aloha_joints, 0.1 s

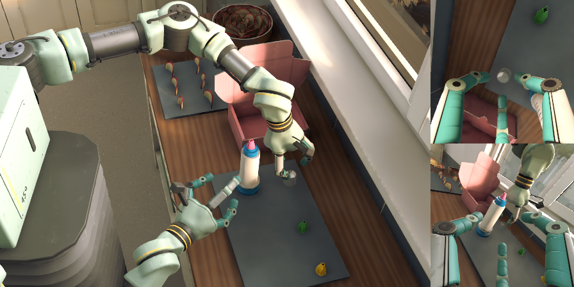R joints 20 16 -41 118 -157 39 -105, 486 90 909, 57 82 -6, 82 -57 0, 76, tips 0 -46 147, 40 23 147, -39 23 147. L joints 91 32 -103 76 -119 78 -88, 648 217 844, 26 -1 -97, -38 -92 -9, 51, tips 0 33 147, 29 -17 147, -29 -16 147. Torso joints 312. Base. Camera 474 -612 1839, -1 67 -74, 100 2 1
[1.582, 0.557, -1.806, 1.330, -2.086, 1.368, -1.531, 0.36, 0.000, 0.033, 0.147, 0.029, -0.017, 0.147, -0.029, -0.016, 0.147, 0.343, 0.272, -0.716, 2.061, -2.735, 0.683, -1.828, 0.53, 0.000, -0.046, 0.147, 0.040, 0.023, 0.147, -0.039, 0.023, 0.147, 0.312, 0.000, 0.000, 0.000]

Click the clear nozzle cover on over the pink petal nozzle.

[1.576, 0.538, -1.810, 1.287, -2.062, 1.382, -1.568, 0.35, 0.000, 0.033, 0.147, 0.028, -0.017, 0.147, -0.030, -0.016, 0.147, 0.343, 0.272, -0.717, 2.060, -2.733, 0.682, -1.828, 0.54, 0.000, -0.046, 0.147, 0.040, 0.023, 0.147, -0.040, 0.023, 0.147, 0.312, 0.000, 0.000, 0.000]
